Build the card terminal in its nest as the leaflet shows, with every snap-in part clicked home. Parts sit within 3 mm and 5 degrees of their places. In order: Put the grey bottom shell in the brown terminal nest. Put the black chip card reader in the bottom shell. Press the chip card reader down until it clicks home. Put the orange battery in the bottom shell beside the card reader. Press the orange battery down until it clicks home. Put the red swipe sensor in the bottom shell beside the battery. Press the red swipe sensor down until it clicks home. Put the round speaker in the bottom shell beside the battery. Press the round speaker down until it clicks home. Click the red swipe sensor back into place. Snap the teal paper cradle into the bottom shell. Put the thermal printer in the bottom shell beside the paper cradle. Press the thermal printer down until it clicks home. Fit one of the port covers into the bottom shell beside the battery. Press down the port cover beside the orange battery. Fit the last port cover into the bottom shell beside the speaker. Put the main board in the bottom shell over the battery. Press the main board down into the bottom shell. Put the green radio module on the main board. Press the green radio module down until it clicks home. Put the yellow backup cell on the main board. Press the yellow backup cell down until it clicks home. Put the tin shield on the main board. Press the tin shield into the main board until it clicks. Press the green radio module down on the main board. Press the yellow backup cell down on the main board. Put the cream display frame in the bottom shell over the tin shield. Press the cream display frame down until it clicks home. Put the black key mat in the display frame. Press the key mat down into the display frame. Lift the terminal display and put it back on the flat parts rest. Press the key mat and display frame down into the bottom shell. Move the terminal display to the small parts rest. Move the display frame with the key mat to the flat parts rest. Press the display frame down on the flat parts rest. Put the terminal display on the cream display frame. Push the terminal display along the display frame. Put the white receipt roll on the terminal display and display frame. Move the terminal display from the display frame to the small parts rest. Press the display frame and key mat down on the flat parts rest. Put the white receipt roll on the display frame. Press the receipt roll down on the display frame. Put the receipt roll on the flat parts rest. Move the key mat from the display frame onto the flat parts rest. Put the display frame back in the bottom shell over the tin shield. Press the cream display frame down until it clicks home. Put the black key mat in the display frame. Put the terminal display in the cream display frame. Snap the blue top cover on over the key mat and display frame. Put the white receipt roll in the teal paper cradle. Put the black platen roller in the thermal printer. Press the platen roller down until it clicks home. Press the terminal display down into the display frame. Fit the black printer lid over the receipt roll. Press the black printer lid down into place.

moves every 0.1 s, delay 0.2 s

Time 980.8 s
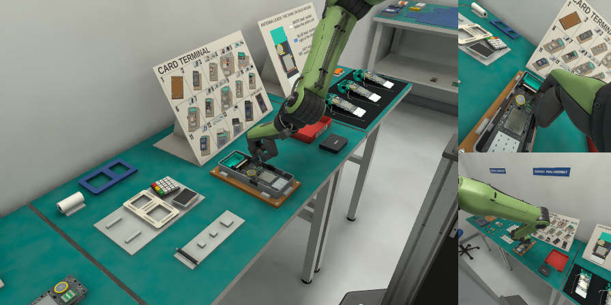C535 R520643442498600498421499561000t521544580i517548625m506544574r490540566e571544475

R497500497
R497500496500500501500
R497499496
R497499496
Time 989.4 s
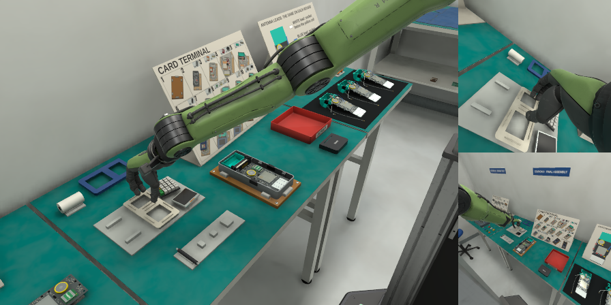C535 R451642409500600499421500561033t515523625i524571625m506571625r490540566e537563415

R501498499
hold
hold
hold
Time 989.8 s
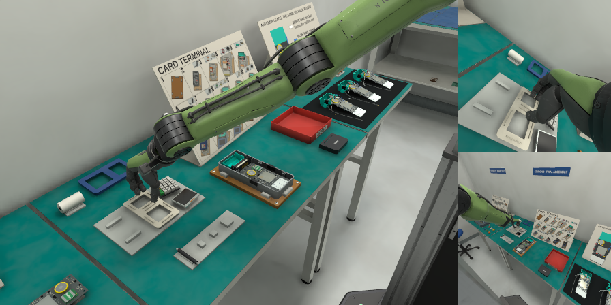C535 R451641408500600499422500562033t515523625i524571625m506571625r490540566e537563415

R500505500e500506501
R500512500e500513501
R500517500e500518500
R499515499e500516500
R499509499
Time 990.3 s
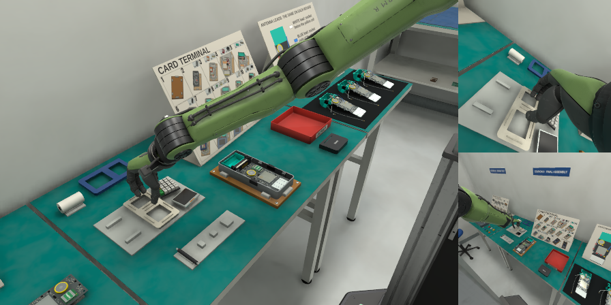C535 R452643409500600499422500562033t515523625i524571625m506571625r490540566e537566415

hold
hold
hold
hold
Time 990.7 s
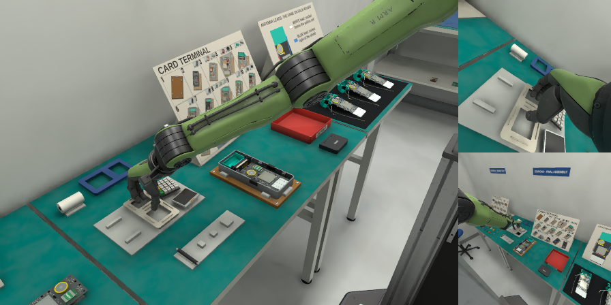C535 R451647408500600499422501562033t515523625i524571625m506571625r490540566e537569415

hold
hold
R501501500
R501502500e501504502
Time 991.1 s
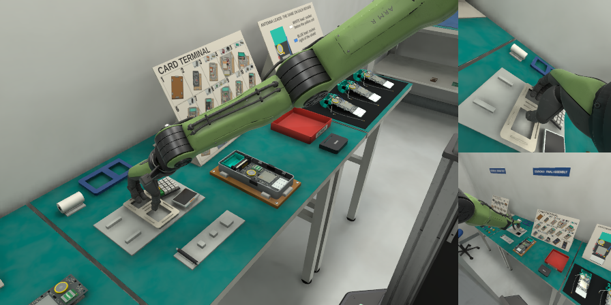C535 R451648408500600499422501562033t515523625i524571625m506571625r490540566e537569415

R500503500
R499504500e500506501
R499504499
R501505500
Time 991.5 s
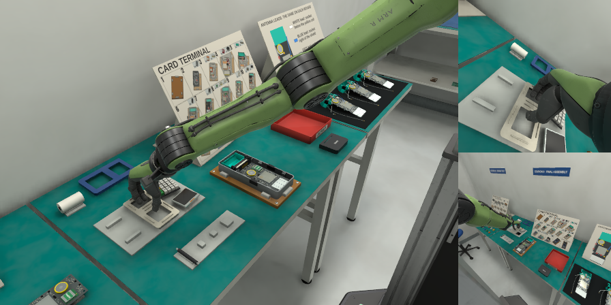C535 R451648409500600499422501562033t515523625i524571625m506571625r490540566e537570415

R500502500e501504501
R501503500
R500502500
hold
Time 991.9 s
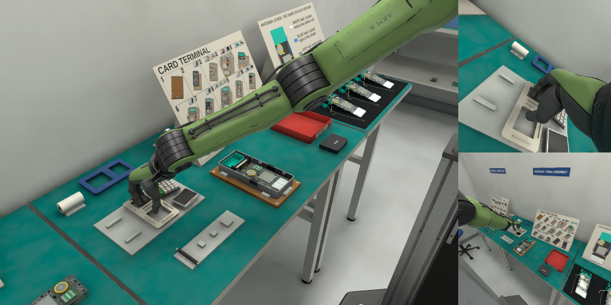C535 R451650409500600499422500562033t515523625i524571625m506571625r490540566e537572415

hold
hold
Rt500506500i500496500m500495500
hold
Rt500506500i500496500m500495500
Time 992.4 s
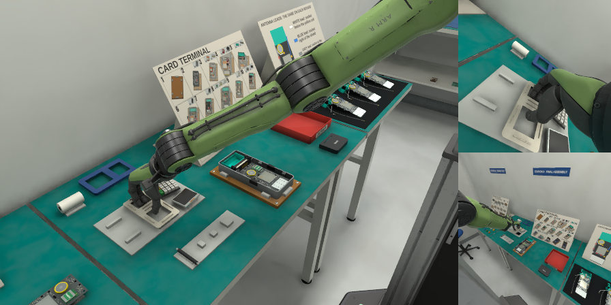C535 R451650408500600499422501562033t515523625i524571625m506571625r490540566e537572415

Ri500496500m500496500
Rt500504499i500499500m500498499
Rt500508497i499498499m500497498r500501498
Rt501512497i499496499m500495498r500500497
Rr500500497
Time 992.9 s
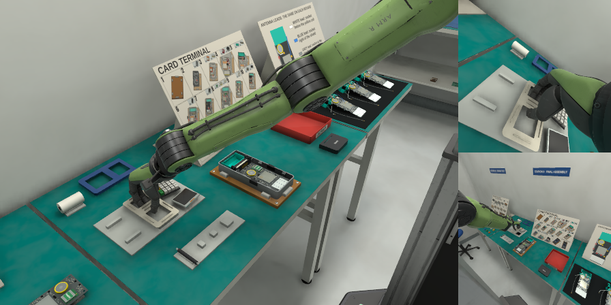C535 R451650408500600499422501562023t515528625i524566625m507566626r490540566e537572415

Rr500500497
Ri500495498m499494498r500500497
Rr500500497
R500498500
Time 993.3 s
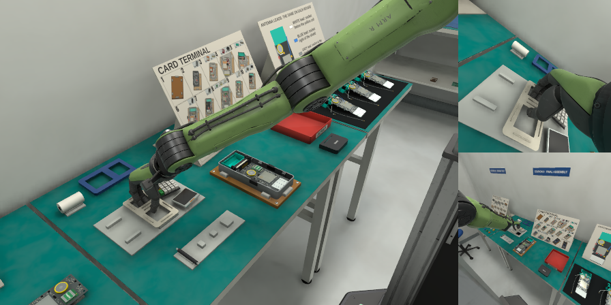C535 R451650408500600499422501562022t515530624i523567625m507567625r490540562e537572415

R500491500i499495499r500501497e501493502
R500482500e501484502
R500475500e501478502
R501475500r500501498e501478502
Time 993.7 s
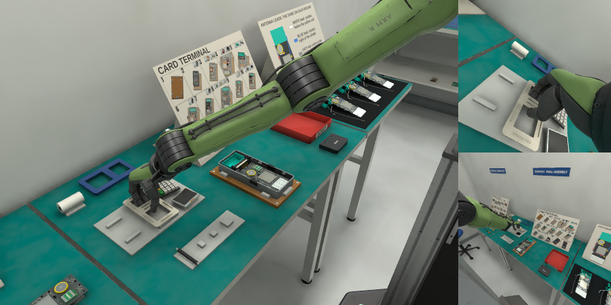C535 R451649408500600500422500562022t515530624i524566625m506566625r490541559e537572415

R501479500e500478500
R501487500e500484499
hold
hold
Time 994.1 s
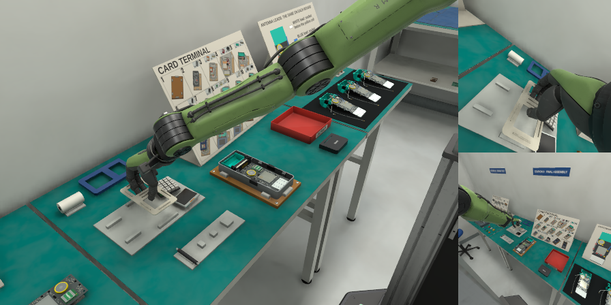C535 R451639409500600500422500562022t515530624i523566625m506566625r490542556e537562415

hold
hold
hold
R500498500
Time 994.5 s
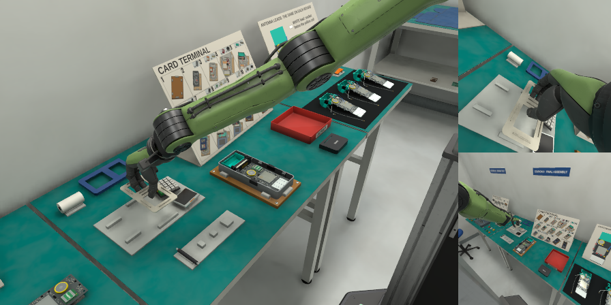C535 R451639408500600499422500562022t515530624i523566625m506566625r490542556e537561415

R500494500e500494500
R500490500e500490500
R500491500
Rt500510497r500501500
hold
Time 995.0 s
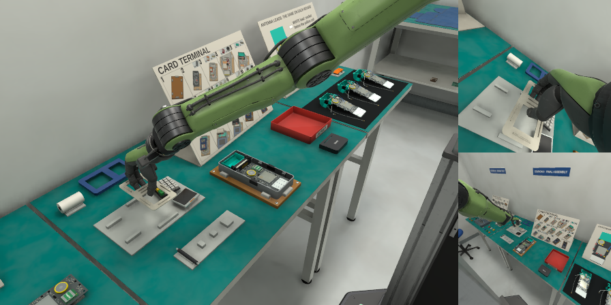C535 R451636408500600499422500562022t515530624i523566625m506566625r490542556e537559415

hold
R505499505501500501500
R511499511502501503500
R521500519503501504500
